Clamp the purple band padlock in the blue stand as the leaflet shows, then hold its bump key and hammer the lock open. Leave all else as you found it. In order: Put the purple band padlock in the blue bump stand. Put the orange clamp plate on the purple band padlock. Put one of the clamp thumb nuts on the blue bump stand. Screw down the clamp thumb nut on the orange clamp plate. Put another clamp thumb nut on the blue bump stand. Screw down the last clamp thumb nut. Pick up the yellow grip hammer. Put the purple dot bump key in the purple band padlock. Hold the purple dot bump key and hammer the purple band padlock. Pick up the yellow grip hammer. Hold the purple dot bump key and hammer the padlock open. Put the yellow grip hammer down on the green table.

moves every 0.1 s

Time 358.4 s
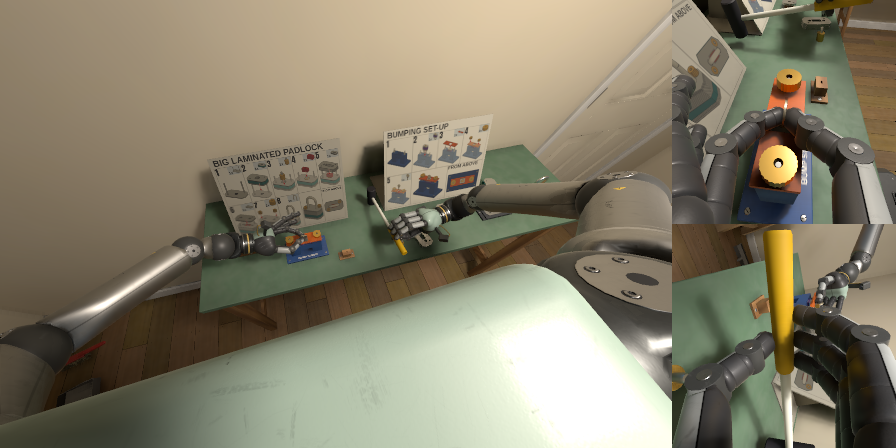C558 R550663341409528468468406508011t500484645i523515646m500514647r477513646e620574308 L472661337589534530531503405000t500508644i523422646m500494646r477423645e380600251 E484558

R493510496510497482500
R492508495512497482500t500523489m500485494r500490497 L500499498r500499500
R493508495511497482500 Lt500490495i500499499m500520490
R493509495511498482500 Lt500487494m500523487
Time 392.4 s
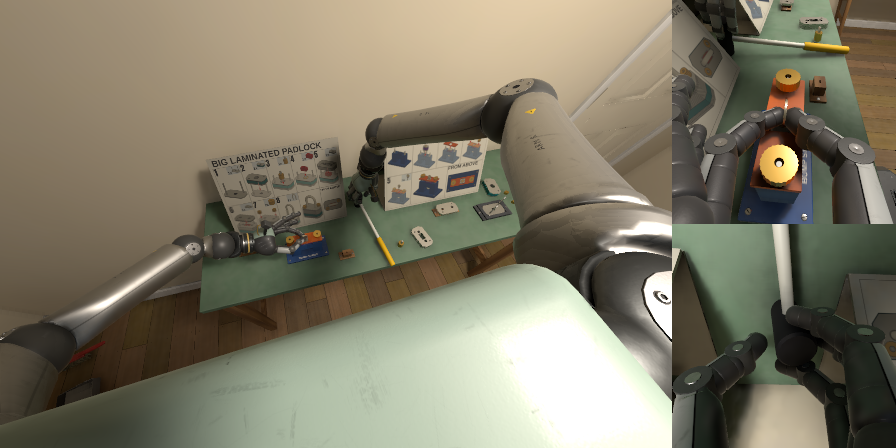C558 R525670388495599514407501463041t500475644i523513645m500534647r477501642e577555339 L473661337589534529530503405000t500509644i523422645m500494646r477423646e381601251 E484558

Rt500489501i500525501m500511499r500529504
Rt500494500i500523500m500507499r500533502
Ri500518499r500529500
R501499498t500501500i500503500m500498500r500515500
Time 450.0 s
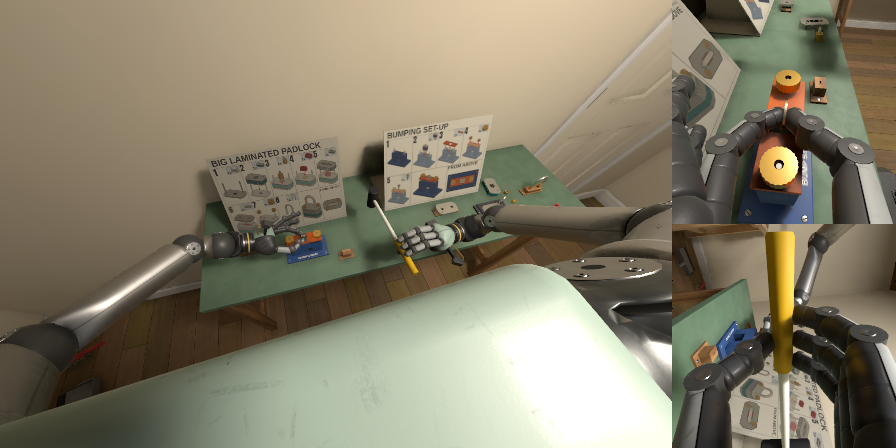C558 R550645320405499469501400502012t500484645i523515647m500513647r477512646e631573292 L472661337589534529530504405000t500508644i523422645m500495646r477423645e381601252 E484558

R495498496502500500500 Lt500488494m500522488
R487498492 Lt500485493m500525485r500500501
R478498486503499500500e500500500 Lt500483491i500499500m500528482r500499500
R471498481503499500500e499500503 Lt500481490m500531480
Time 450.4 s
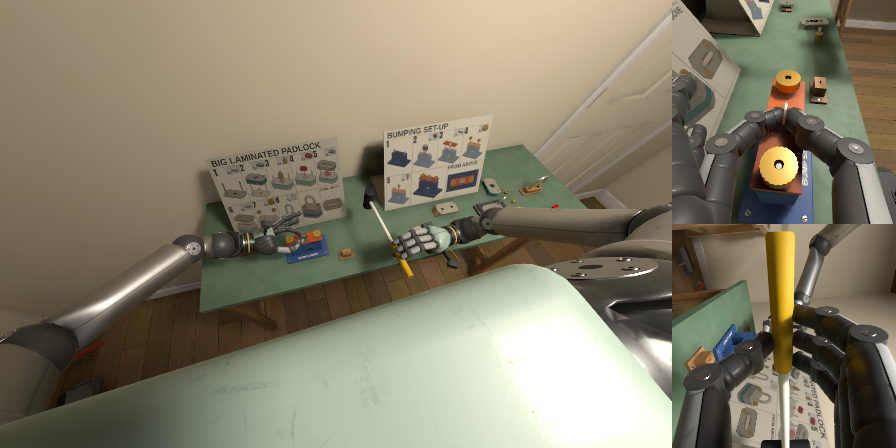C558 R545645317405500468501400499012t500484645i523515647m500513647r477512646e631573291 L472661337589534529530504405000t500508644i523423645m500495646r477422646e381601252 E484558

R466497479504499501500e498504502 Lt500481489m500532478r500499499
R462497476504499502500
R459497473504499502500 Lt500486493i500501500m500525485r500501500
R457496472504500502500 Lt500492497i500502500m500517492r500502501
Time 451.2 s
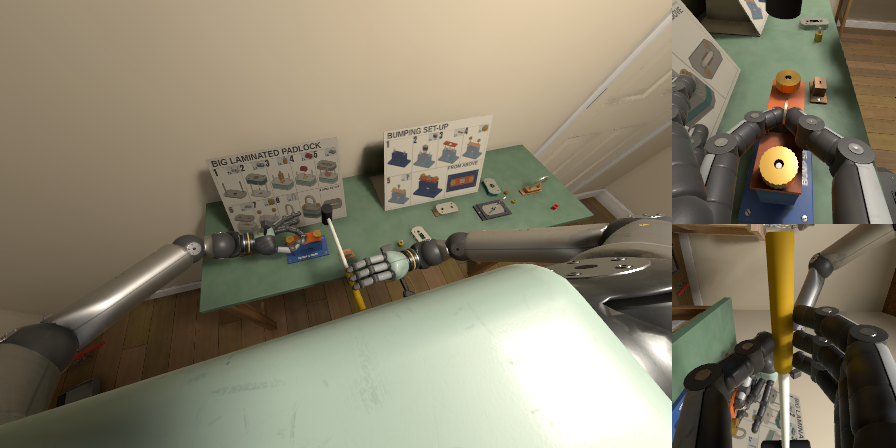C558 R511643296406497466506401491012t500484645i523515647m500513647r477512646e628582292 L473661337589534529530504405000t500509644i523423645m500494647r477424646e381601252 E484558

R469501486502500501500i500486494m500486494 Lt500489495m500519490
R473503490 Lt500491496i500501500m500518491r500499500
R478504493 Lt500492496m500516492
R483503495
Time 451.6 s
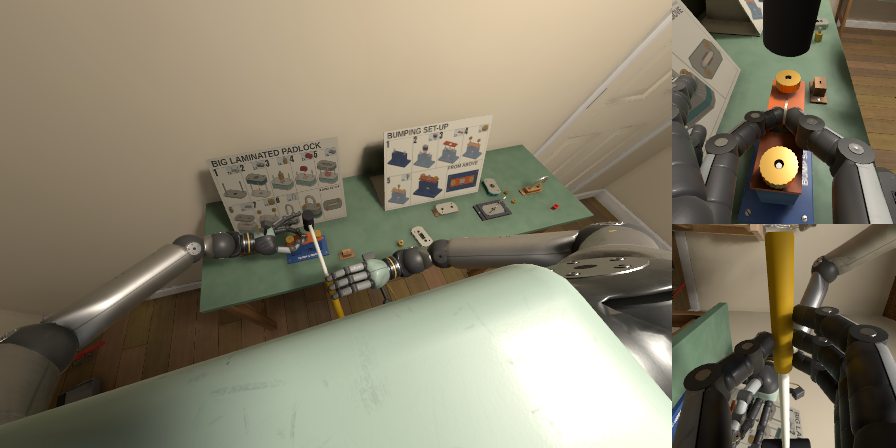C558 R499644291406497466507401489011t500484645i523515646m500513647r477512646e623590293 L473661337589534529530504405000t500509644i523424646m500495647r477423645e381601252 E484558

R489501497 Li500499500
R495500498
hold
hold
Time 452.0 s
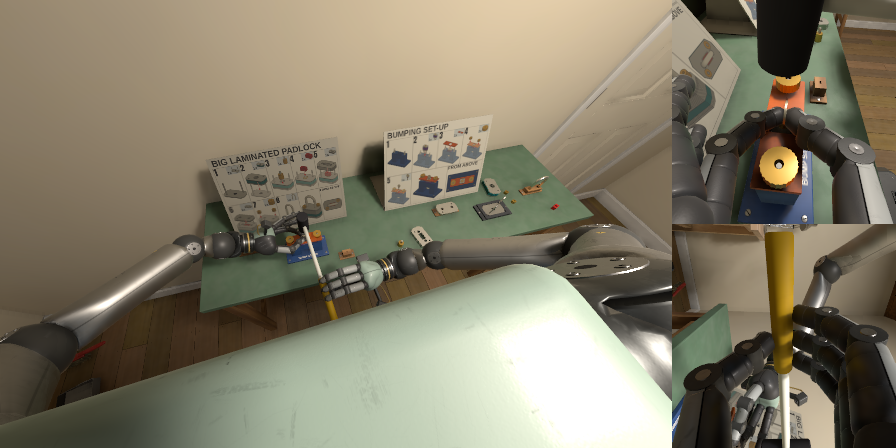C558 R496645291406497466507401489011t500484645i523515646m500513647r477512646e621592293 L473661337589534529530504405000t500509644i523422646m500495647r477423645e381601252 E484558

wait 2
Lt500494497m500512494
Lt500498499m500504498
Lt500501500m500499500
hold
Lt500501500
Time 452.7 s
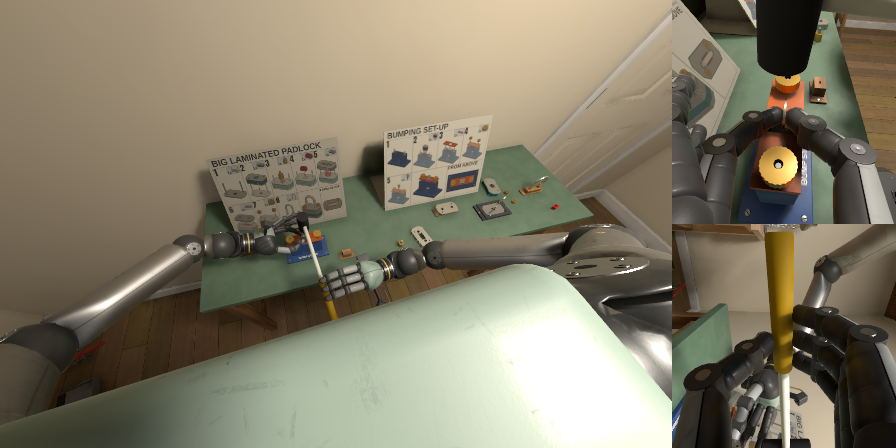C558 R496645291406497466507401489011t500484645i523515646m500513647r477512646e621592293 L473661337589534529530504405000t500510644i523422646m500492647r477423645e381601252 E484558

Lt500501500m500500499
Lt500503500m500498500
Lt500506500i500492496m500492499r500492496
Li500486492r500484491
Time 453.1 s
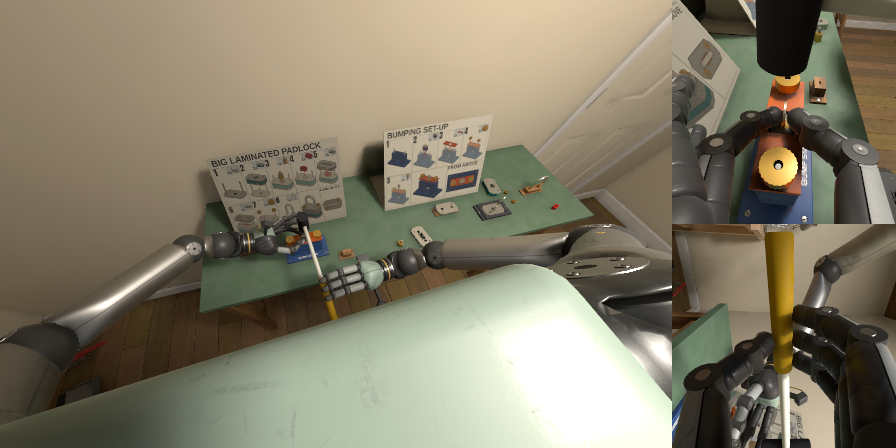C558 R496645291406497466507401489011t500484645i523515646m500513647r477512646e621592293 L473661337589534529530504405005t500513644i523421645m500490647r477421645e381601252 E484558

Lt500504501i500483489m500495500r500481488
Lt500501501i500484489m500499501r500485490
L500499499500498500500i500489492r500490493
L500499499500497500500i500493494r500494495
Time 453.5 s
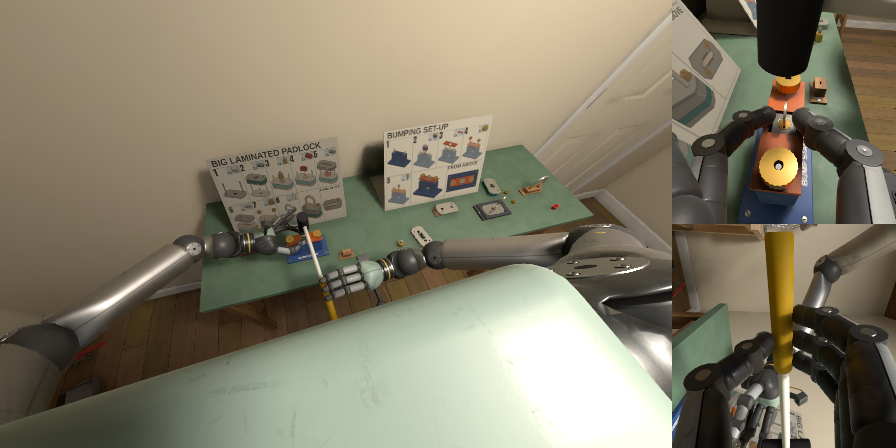C558 R496645291406497466507401489011t500484645i523515646m500513647r477512646e621592293 L473661337589534530531504405012t500516645i523402633m500485647r477401632e381602251 E484558

L501499498500497500500i500496497r500497497
L502499498500499500500r500499499
hold
L501499500r500497498
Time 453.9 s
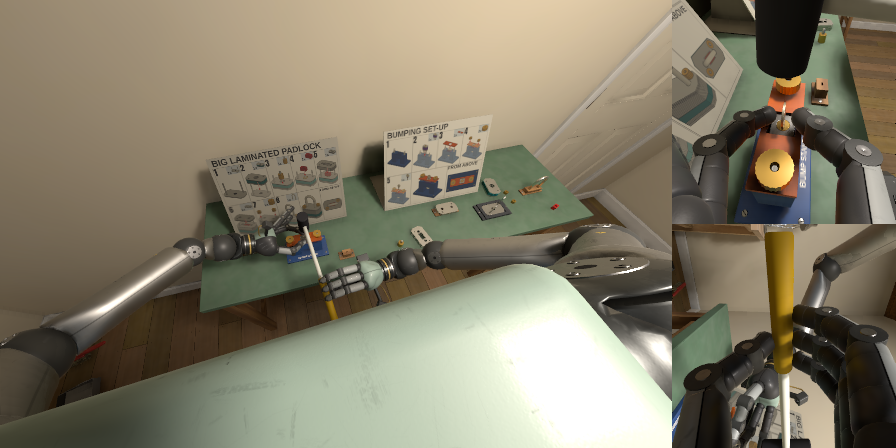C558 R496645291406497466507401489011t500484645i523515646m500513647r477512646e621592294 L473661337588534532533504406012t500516645i523397629m500486647r477401632e381602250 E484558

Rt500522490r500490496 Lr500496496
Lr500497498
hold
hold
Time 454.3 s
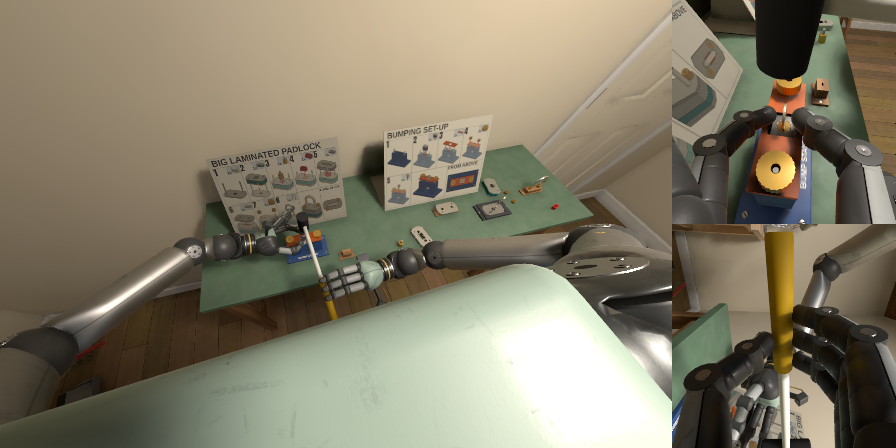C558 R496645291406497466507401489011t500484645i523514646m500513647r477512646e621592293 L473661337588534532533503406012t500516645i523398629m500486647r477397629e381602250 E484558

L499499499
hold
L499499499
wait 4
L499500499
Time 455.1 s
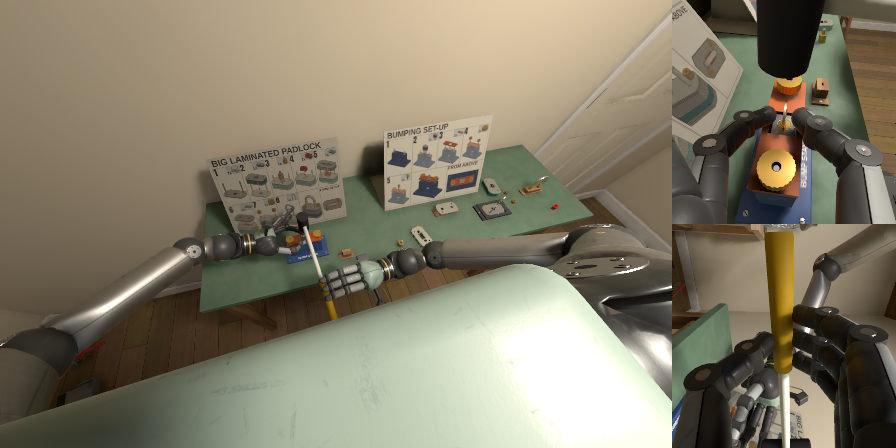C558 R496645291406497466507401489011t500484645i523514646m500513647r477512646e621592293 L473661337588534532533503406012t500516645i523398629m500486647r477398630e381602250 E484558

hold
hold
hold
Lt500496500m500505500
Lt500494500m500506500
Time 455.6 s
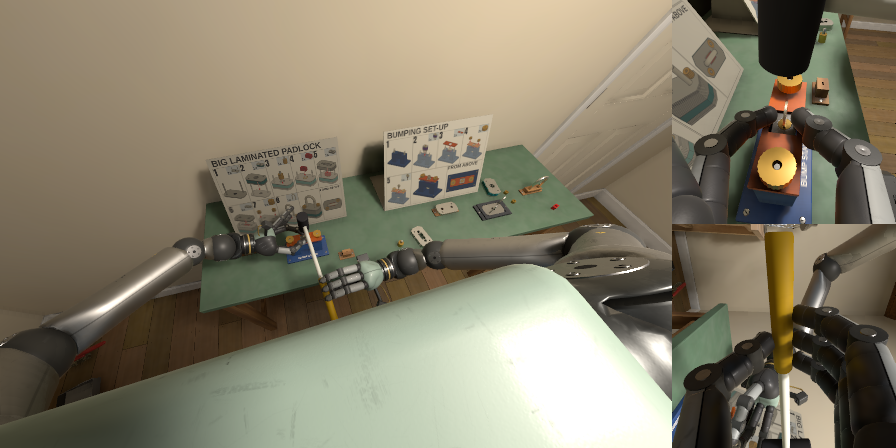C558 R496645291406497466507401489011t500484645i523514646m500513647r477512646e621592293 L473661337588534532533503406008t500514645i523398629m500488647r477398630e381602250 E484558

Lm500506500
Lt500494500m500506500
Lt500494500m500505500
Lt500495498m500509496r500500499
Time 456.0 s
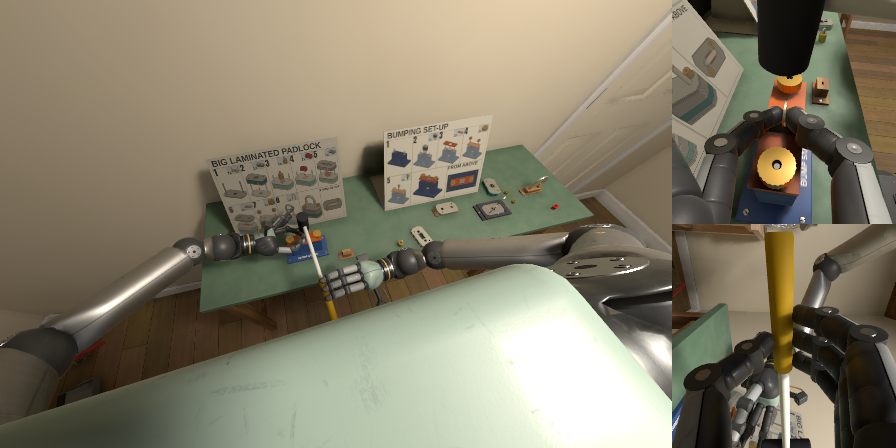C558 R496645291406497466507401489011t500484645i523514646m500513647r477512646e621592293 L473661337588534532533503406000t500509646i523398629m500493648r477399630e381602250 E484558

Lt500488493i500503503m500519489r500502502
Lt500482489i500506505m500528482r500505504
Lt500481489i500507505m500528481r500506505
Lt500480489i500506505m500529481r500507505
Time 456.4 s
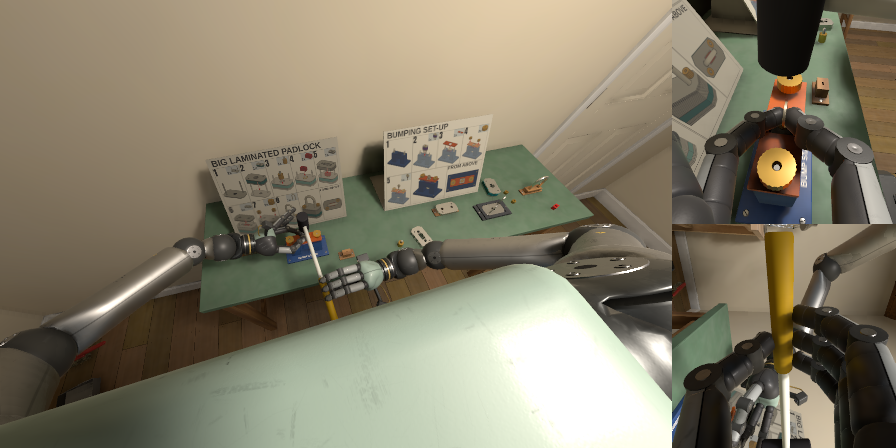C558 R496645291406497466507401489011t500484645i523514646m500513647r477512646e621592293 L473661337588534532533503406000t500508644i523404635m500495646r477405635e381602250 E484558

Li500506505m500530481r500507505
Lt500480489i500507505
Lt500481490m500528482r500506504
Lt500484492m500524486
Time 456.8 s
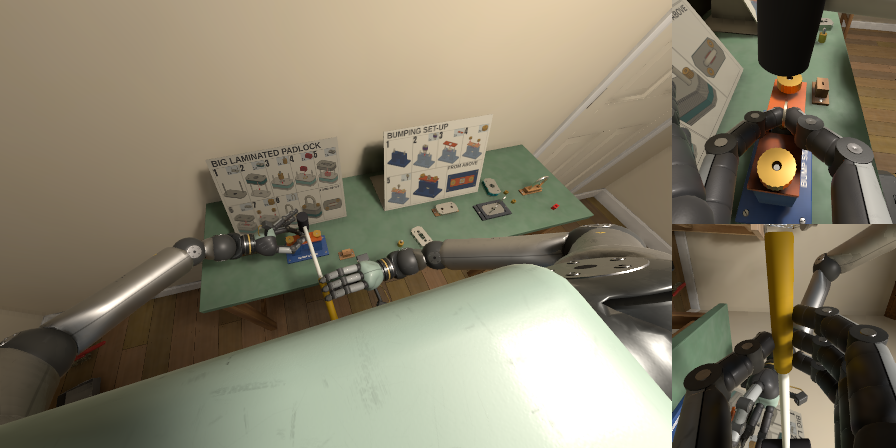C558 R496645291406497466507401489011t500484645i523514646m500513647r477512646e621592293 L473661337588534532533503406000t500508644i523411640m500495646r477412640e381602250 E484558

Lt500487494i500504502m500520489
L500499499500504500500t500489495i500505503m500517491r500502501
L500499500500508500500t500490496i500505503m500515493
L500499501500511500500t500491496i500504502m500514493
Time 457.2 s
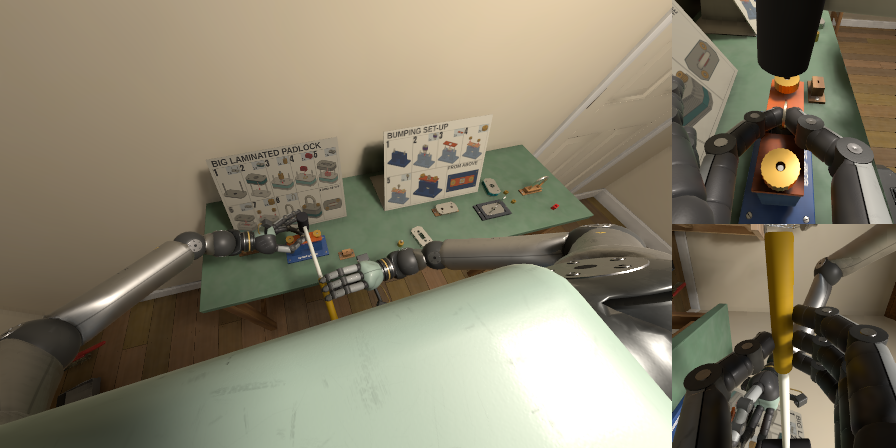C558 R496645291406497466507401489011t500484645i523514646m500513647r477512646e621592294 L473661337591534525525503403000t500508645i523416643m500494647r477415642e382601254 E484558

L499499501500512500500t500492496m500513494r500502501
L499499500500508500500t500492497m500512495
Lt500493497i500502501m500511495r500502501
Li500503501r500502501
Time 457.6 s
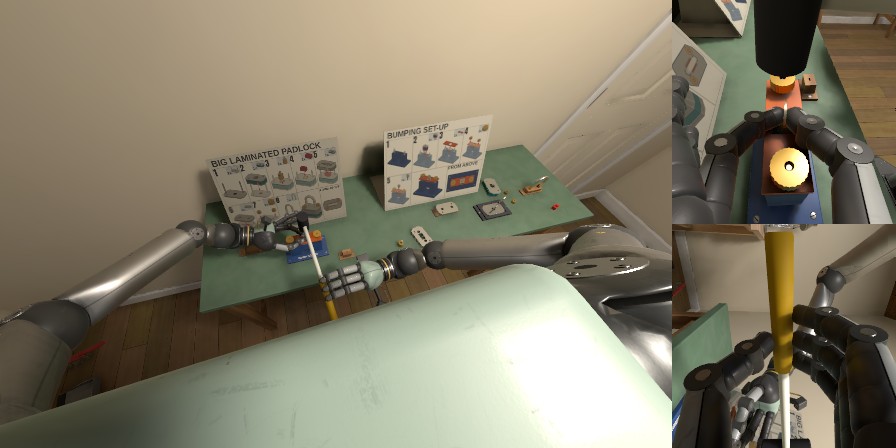C558 R496645291406497466507401489011t500484645i523514646m500513647r477512646e621592293 L473661337593534516516503401000t500509645i523419644m500494647r477417643e383599260 E484558

Lm500510495
L500499499500502500500i500502501r500502501
L501499500500508500500t500493497i500501501
L500499501500513500500
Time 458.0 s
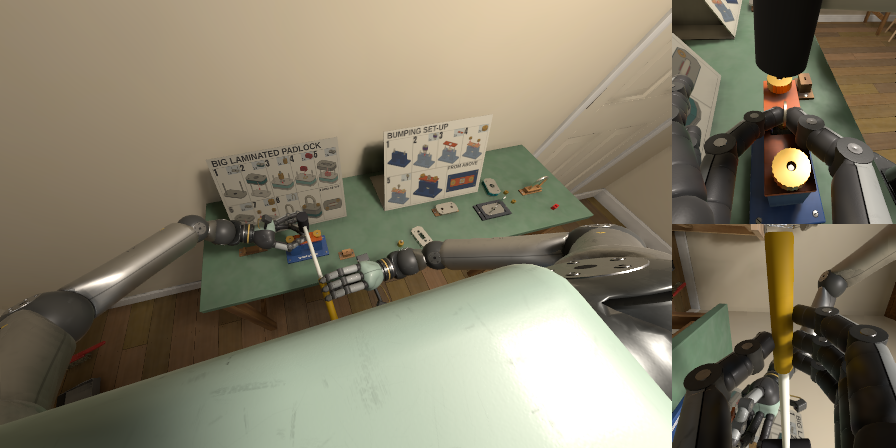C558 R496645291406497466507401489011t500484645i523514646m500513647r477512646e621592294 L473661338594534509508503400000t500509645i523421645m500494647r477418644e385597264 E484558

L500499501500510500500i500501500r500501500
Lm500510496
Lm500509496r500501500
Lr500503501
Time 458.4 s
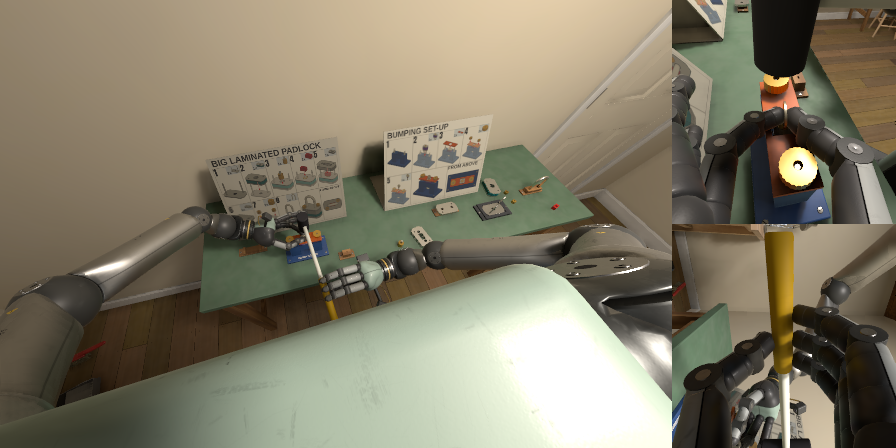C558 R496645291406497466507401489011t500484645i523514646m500513647r477512646e621592293 L473661338594534503502503400000t500509645i523422645m500494647r477420644e387595270 E484558

R500495498502500500500
R503473494509500502500 L500499500500502500500
R504447491517500505500 L500499500500504500500
R492421495526500508500i500485494r500491497
